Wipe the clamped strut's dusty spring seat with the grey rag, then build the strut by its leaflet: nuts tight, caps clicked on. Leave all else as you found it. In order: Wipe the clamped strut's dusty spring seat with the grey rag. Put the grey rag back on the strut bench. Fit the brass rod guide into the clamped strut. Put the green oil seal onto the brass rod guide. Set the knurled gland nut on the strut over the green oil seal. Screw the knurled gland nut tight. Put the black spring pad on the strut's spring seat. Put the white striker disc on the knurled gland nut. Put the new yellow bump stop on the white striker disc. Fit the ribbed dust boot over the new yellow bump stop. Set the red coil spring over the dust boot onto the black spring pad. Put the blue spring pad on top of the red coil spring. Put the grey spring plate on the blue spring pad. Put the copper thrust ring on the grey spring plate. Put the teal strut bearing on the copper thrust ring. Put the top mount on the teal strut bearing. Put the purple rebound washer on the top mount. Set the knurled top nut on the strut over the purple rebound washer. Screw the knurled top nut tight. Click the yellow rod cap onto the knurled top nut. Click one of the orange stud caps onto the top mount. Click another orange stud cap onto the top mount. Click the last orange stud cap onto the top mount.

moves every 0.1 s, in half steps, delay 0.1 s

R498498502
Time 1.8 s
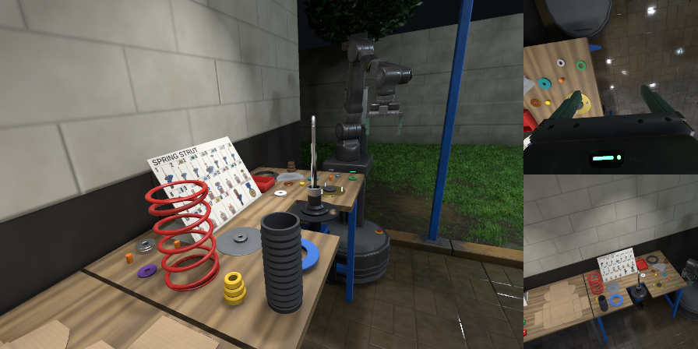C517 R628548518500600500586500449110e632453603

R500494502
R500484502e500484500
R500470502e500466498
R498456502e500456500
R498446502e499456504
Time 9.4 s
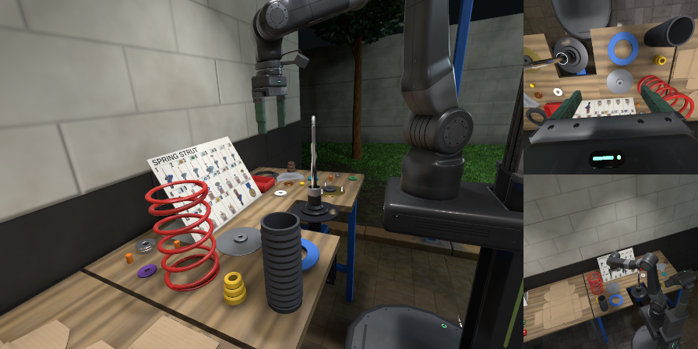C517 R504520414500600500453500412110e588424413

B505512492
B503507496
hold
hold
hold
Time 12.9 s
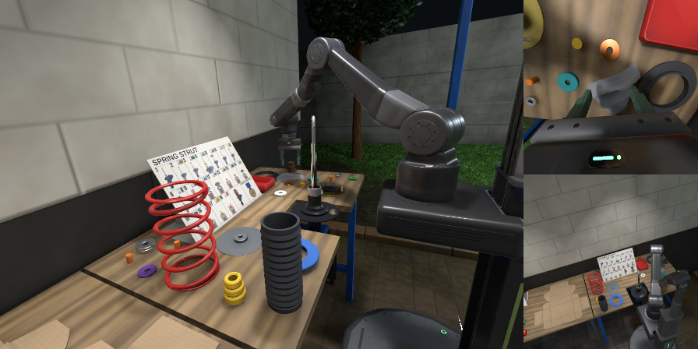C517 R532586558500600500404500527070e560472491

R504508520502506500500
hold
R502498498
hold
hold
hold
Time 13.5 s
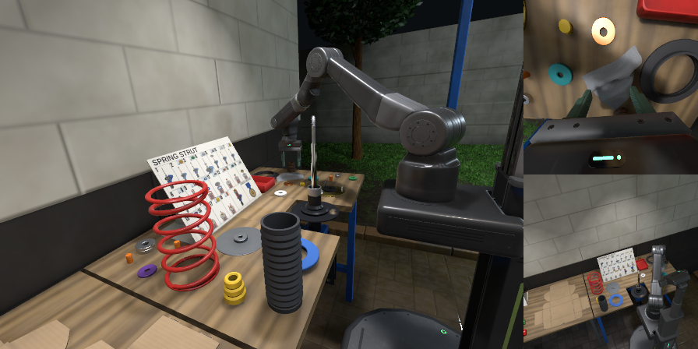C517 R532588562500600500405500531070e560474493

hold
hold
R501496496
hold
R499496496
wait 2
R502526498
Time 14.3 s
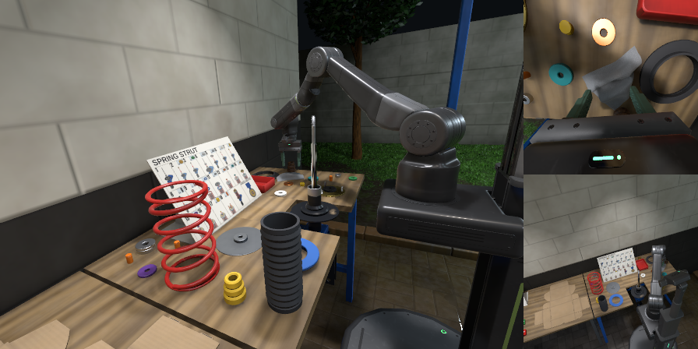C517 R532588562500600500405500531070e560474492

R500552498
R498558500
R500548498500500502500
R502540498
R502530498
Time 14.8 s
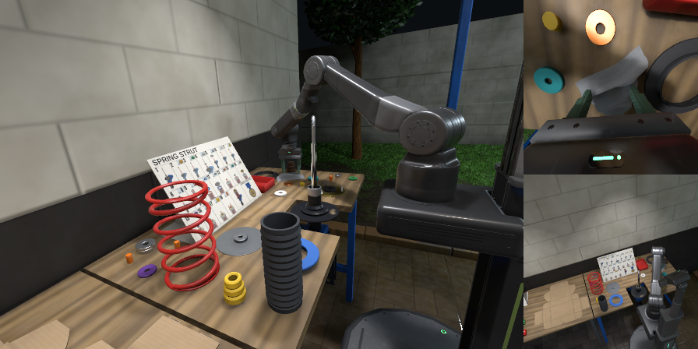C517 R532601562500600500405500531070e557482496

R500514498
hold
R502500498500500500490
R500500498500500500490
R502500498500500500490
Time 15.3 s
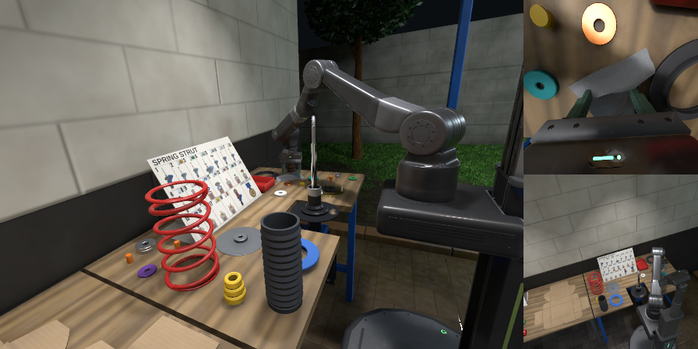C517 R532603562499600500405499531070e557483497

hold
R502500498500500498490
R501500496500500498490
R501500496500500500490
R501500496500500500490
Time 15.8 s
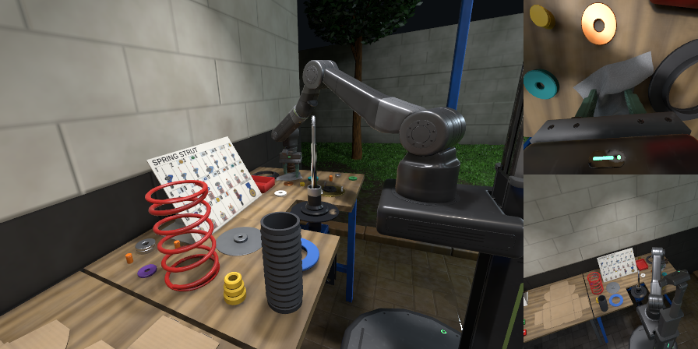C517 R532603562500600500405500531041e557483497

R502500498500500500490
R502500498500500500490
R502500498500500500490
hold
R502500498500500498490
R502500498500500498490
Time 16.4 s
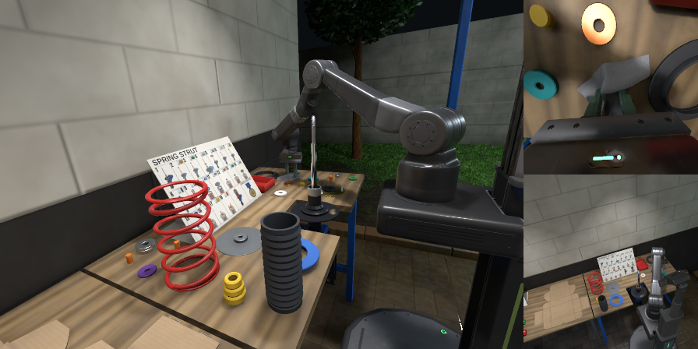C517 R532603562500600500405500531030e557483497

R501500496500500500490
R501500496500500500490
R502500498500500500490
R502500498500500500490
hold
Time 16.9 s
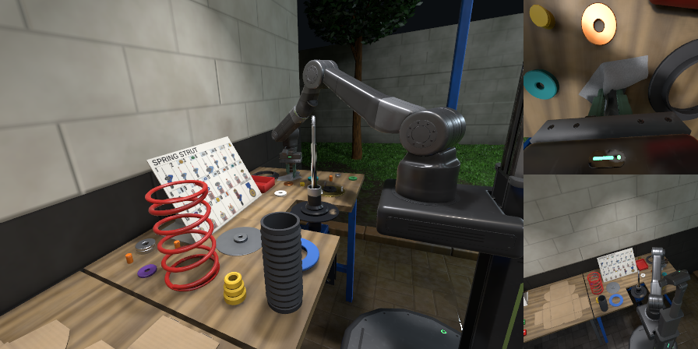C517 R532603562499600500405499531011e557483497

R502500498500500500495
R502500498500500500495
R501500496500500500495
hold
hold
hold
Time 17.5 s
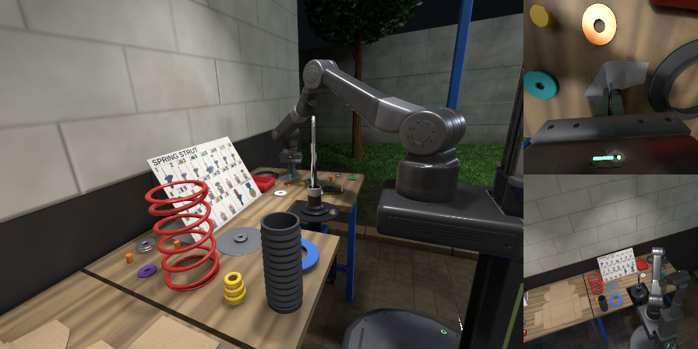C517 R532603562499600500405499531004e557483497

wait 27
R502470498
R501438496
R505420481498500500500
R507424462494502501500
R514436432488504502500
R519450405483504505500
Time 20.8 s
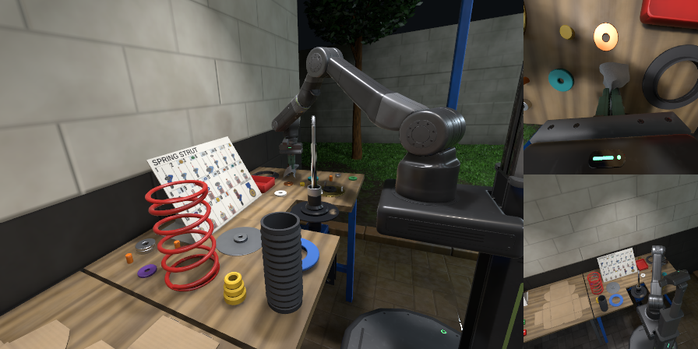C517 R533587557499600497405500532004e561468489

R522462388481504508500
R523470382481506508500
R525476380481506506500
R529480379481506506500
R531484378481508508500
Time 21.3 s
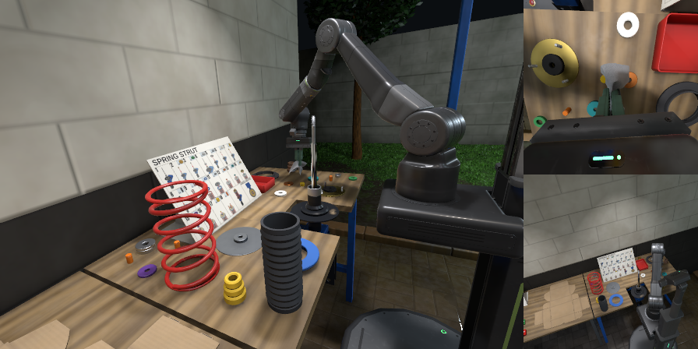C517 R539579530493598482407499536004e566454479

R533488378481508508500
R533492380483508507500
R535494380483508507500
R535498380483510507500
R535502382483510507500
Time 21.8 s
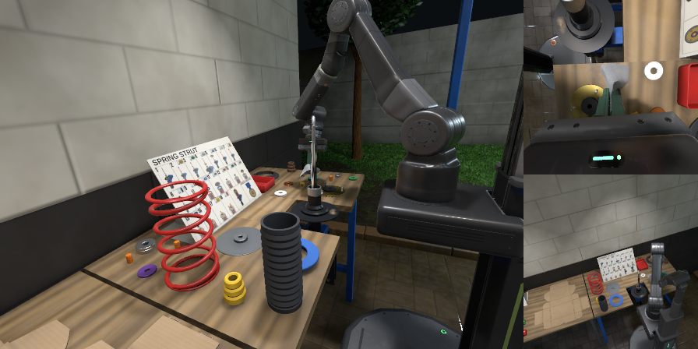C517 R547576497484593468410499543004e573443468

R531506380483508509500
R525512382481506510500
R517520391483504509500
R509524407485502507500
R503524430487500506500
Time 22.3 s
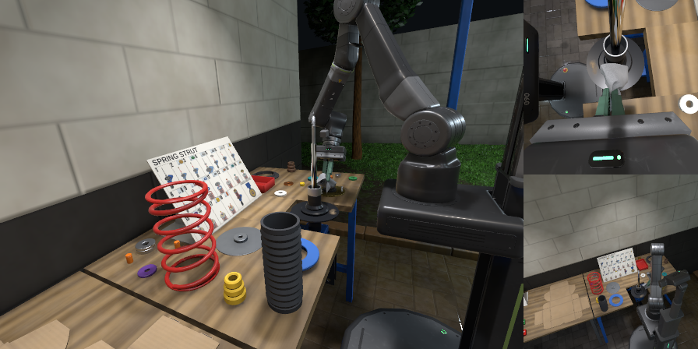C517 R555579466474586456413499549004e575439464

R500520455491500506500
R500512476
hold
hold
hold
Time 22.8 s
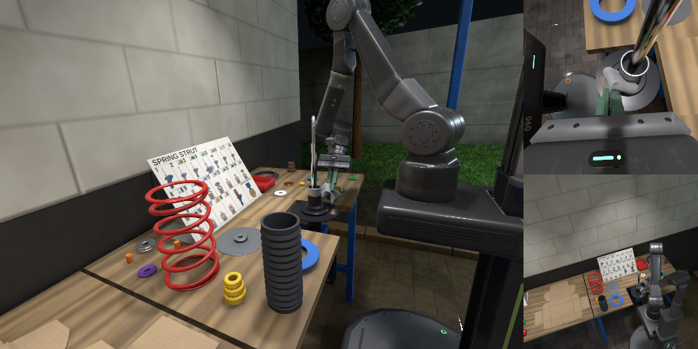C517 R555584455471582450413500550004e571443467

hold
hold
hold
R502500500
hold
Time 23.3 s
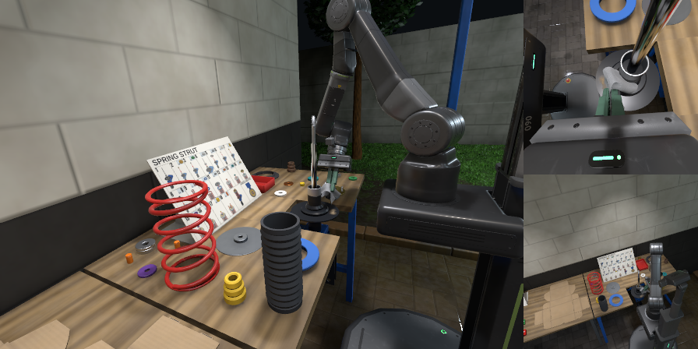C517 R555584455471582450413500550004e571443467

hold
R500500498
hold
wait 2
R501522496500502500500
R503544493500504498500
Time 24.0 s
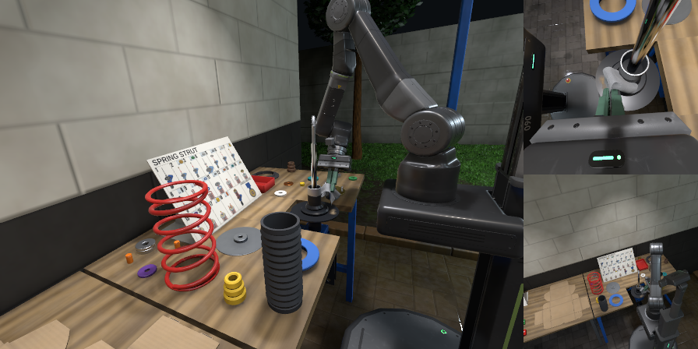C517 R555586455471582450413500550004e570445469

R503552493500506498500
R503548493500508500500
R504538487500512502500
R502526479502518500500
R500512469502526500500
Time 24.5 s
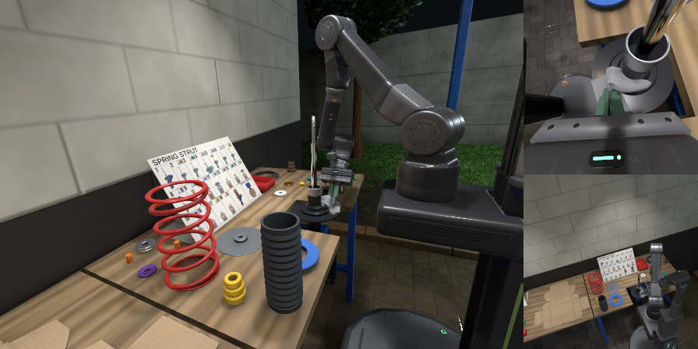C517 R555597452467582453419500559003e565455479

R499502462500532500500
R495502460500534500500
R489502461500534500500
R483502462500534500500
R479502463498534500500
